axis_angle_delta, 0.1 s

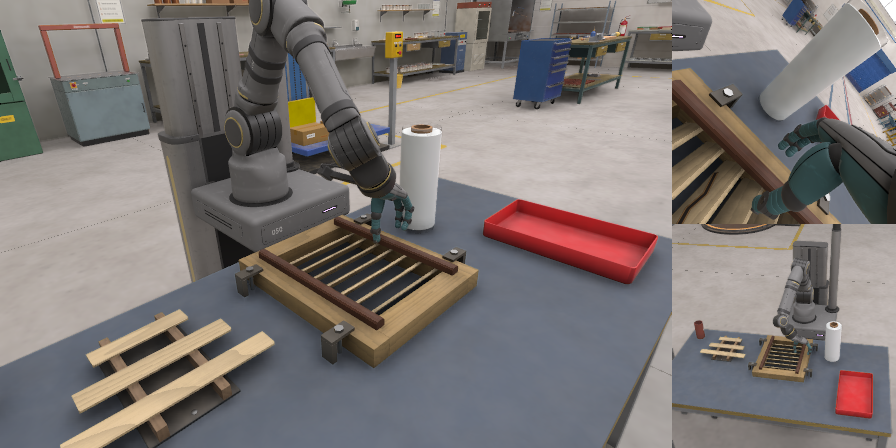R 417 46 66, 0 0 -100, -1 100 0, 58, tips 13 3 105, 20 74 105, 5 74 105. Base. Camera 859 -496 420, -66 61 -44, 69 72 -3

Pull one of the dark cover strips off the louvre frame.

position: 0.1 0.0 -1.7; rotation: -0.40 -0.79 0.46 0.1; gripper: 3.9; thumb: 0.0 1.0 0.0; index: 0.0 -1.2 0.0; middle: 0.0 -1.2 0.0
base: 0.0 0.0 0.0
